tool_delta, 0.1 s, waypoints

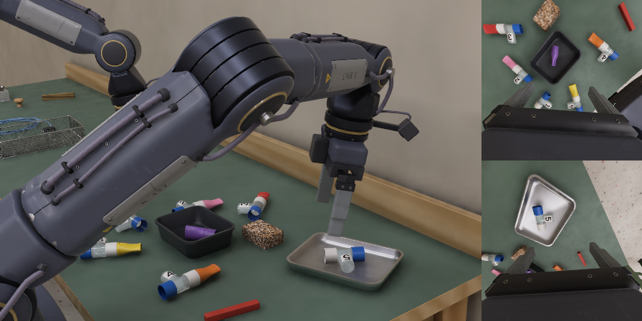R 114 382 840, -20 98 0, 1 0 -100, 110. L -177 370 1002, 17 98 -6, -31 0 -95, 109. Camera 509, -2 33 94, 100 5 0

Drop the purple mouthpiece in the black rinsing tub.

R500500500500498501500 L500499500500500500500
